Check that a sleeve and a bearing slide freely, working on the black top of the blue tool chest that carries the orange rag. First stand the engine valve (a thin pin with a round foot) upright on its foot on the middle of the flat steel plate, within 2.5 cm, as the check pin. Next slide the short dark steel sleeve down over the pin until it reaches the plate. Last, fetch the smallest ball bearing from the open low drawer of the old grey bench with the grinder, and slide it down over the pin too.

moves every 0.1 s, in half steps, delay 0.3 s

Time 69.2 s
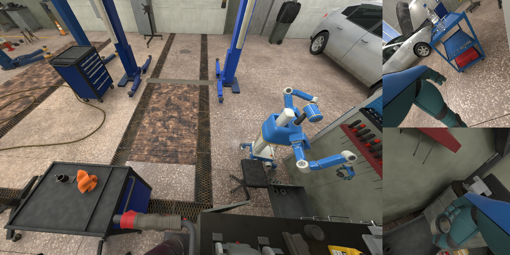C553 R850796345500600499536499407045t515515624i522574626m504575625e778803365 L921816571500600500402500481096t515512623i521394624m504394625e825766611

R498452501e500456500 L499454503e500456500
R498454501e500456500 L499456503e500456500
R499452503e500456500 L498454501e500456500
R498452504e502456499 L497456502e500456500
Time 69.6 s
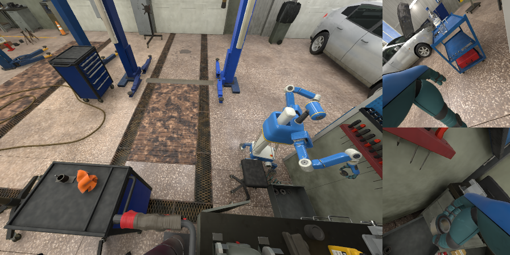C553 R850787345500600499536499407045t515515624i522574626m504575625e778794365 L921807571500600500402500481096t515512623i521394624m504394625e825758611

R498448504e502454499 L497452502e500454500
R497448502e500454500 L499452503e500454500
R498452501e500454500 L499454503e500456500
R499452503e500456500 L499454503e500456500
